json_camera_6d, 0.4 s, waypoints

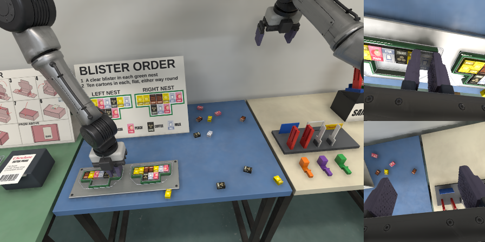R 316 -287 724, 4 48 87, 100 -8 0, 94. L -218 161 685, 6 78 63, 100 -8 0, 15. Base. Camera 576, -6 -77 -63
{"right": {"position": [0.316, -0.287, 0.724], "rotation": [-0.075, -0.871, 0.485, 0.996, -0.084, 0.004], "gripper": 0.094}, "left": {"position": [-0.218, 0.161, 0.685], "rotation": [-0.055, -0.625, 0.778, 0.997, -0.082, 0.004], "gripper": 0.015}, "base": [0.000, 0.000, 0.000]}

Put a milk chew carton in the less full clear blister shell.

{"right": {"position": [0.316, -0.287, 0.724], "rotation": [-0.080, -0.869, 0.488, 0.996, -0.084, 0.014], "gripper": 0.094}, "left": {"position": [-0.217, 0.162, 0.685], "rotation": [-0.055, -0.624, 0.779, 0.997, -0.082, 0.005], "gripper": 0.025}, "base": [0.000, 0.000, -0.001]}
